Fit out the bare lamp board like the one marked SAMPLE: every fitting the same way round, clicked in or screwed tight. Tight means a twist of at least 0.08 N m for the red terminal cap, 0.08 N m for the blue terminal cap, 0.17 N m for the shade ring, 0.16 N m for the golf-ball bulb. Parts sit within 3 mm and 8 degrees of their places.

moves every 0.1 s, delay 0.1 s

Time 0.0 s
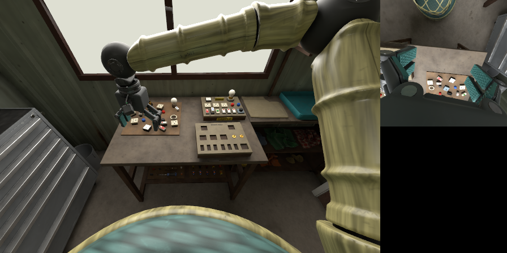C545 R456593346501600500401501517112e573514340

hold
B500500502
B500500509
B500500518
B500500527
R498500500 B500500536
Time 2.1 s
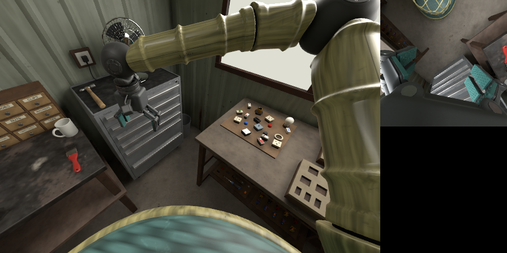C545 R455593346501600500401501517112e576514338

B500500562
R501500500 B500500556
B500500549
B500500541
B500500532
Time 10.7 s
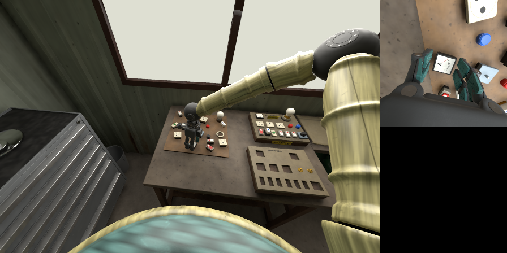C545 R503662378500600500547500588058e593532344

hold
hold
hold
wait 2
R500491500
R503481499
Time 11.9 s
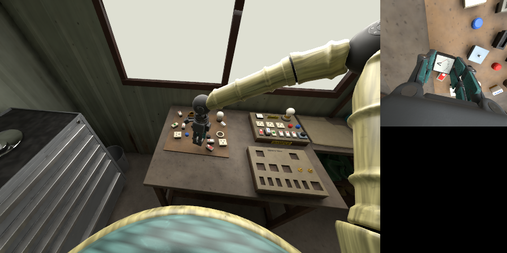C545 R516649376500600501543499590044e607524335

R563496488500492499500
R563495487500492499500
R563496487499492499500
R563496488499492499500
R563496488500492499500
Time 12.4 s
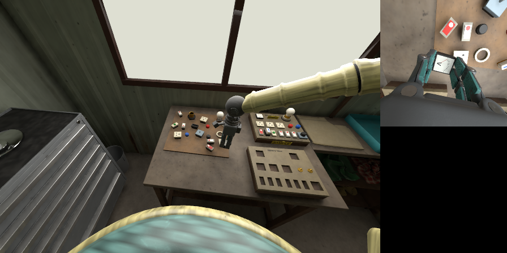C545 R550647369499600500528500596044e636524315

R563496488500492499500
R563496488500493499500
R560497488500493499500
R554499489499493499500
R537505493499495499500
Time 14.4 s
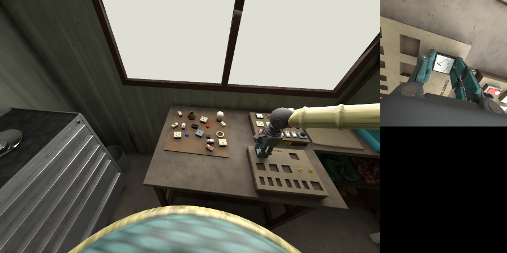C545 R594656361500600500510500599044e664535287

R500516500
R500515500
R500507500
R500500500
R500498500
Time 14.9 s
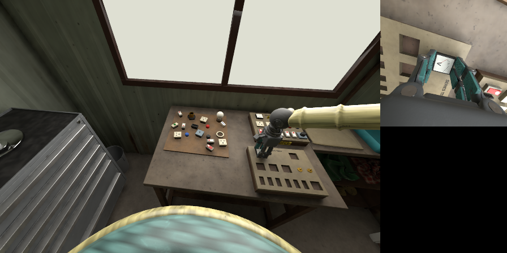C545 R594656361500600500510500599044e664535287

hold
hold
R500498500500500500511
hold
hold
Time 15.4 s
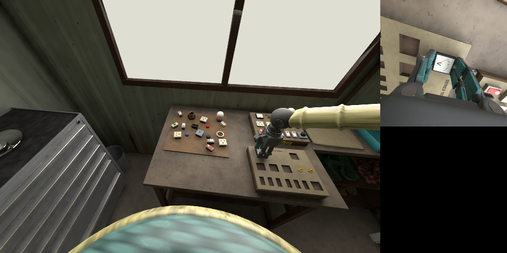C545 R594655361500600500510500599053e664535286

hold
R498495501
R497487501
R490485507500505500500
R479489518500511500500
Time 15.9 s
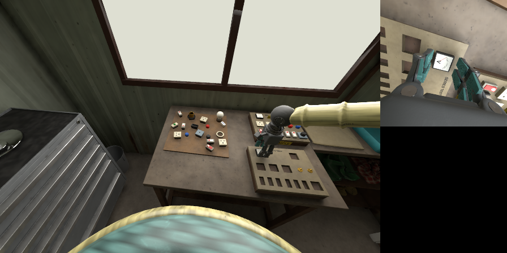C545 R593652361500600500511500599055e664533286

R468495529500517500500
R458499537500522500500
R454500541500525500500
R453500542500526501500
R453501541500526501494
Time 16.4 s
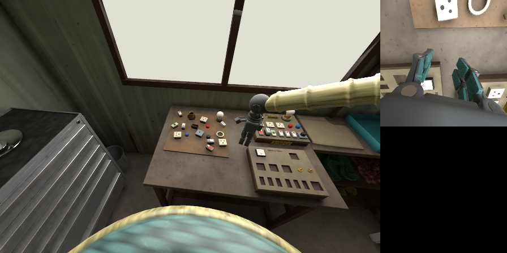C545 R573650379501600500548500588055e648528306

R452501542501525500500
R452500542501525500500
R452500541501525501500
R454501541501526501500
R454501542501526500500
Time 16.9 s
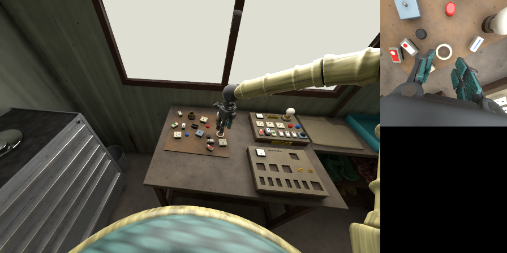C545 R547650402500600499583500555049e622528329

R453500543501525500500
R452500542501525500500
R454500541501526501500
R455501542501526501500
R455501542501525500500
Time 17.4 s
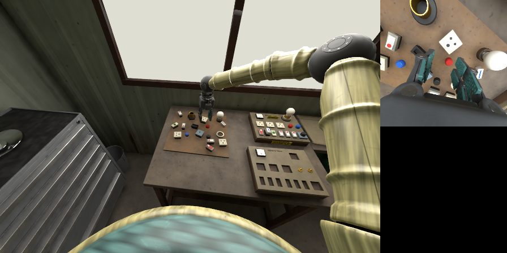C545 R521651425500600499600500509049e593534345

R456501540501524500500
R464502533501520500500
R477503522501513500500
R489503511501507500500
R498501504501503500500
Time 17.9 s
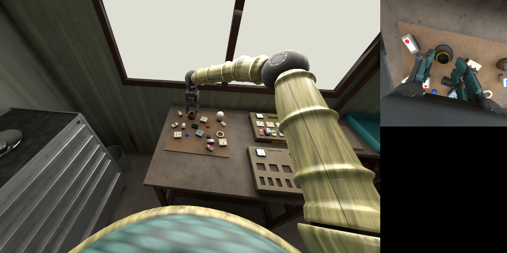C545 R502652442500600499596500474049e567546353

R501501501
hold
R500500500
R500504500
R500512501
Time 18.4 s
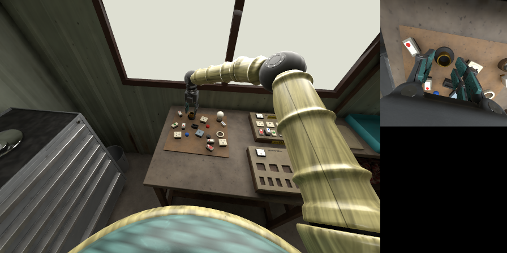C545 R502652442500600500596500473049e566546353

R500518502
R500519501
R501514500e497505501
R500506499
hold
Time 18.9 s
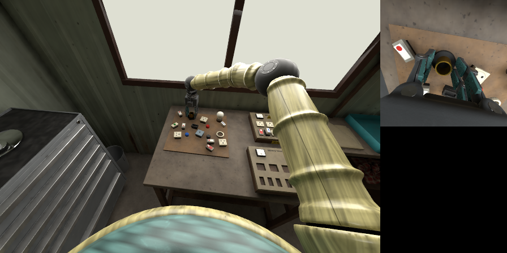C545 R502661443500600500596500473049e565551355

hold
R500500500500500500471
hold
hold
R500500500
hold
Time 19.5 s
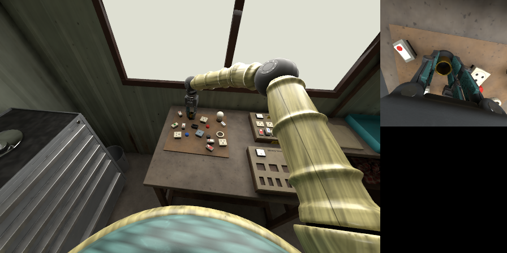C545 R502661443500600500596500473031e565551355

hold
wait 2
R500491499
R503482498
R513476491500501500500
R526476483500502500500
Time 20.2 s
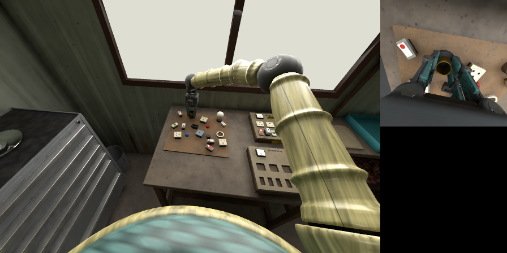C545 R503656442500600500596500473031e566548354

R540483475500502500500
R550493469499503500500
R553498466499503500500
R553498466499503500500e546475478
R553497465499503500500e544476476
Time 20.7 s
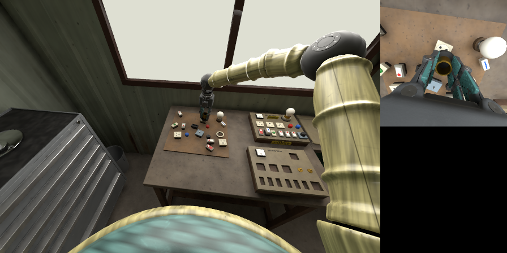C545 R527650427500600501595500468031e588533346

R554497465499504500500
R554498466499503500500
R554498466499503500500
R553498466499503500500
R554497466499503499500
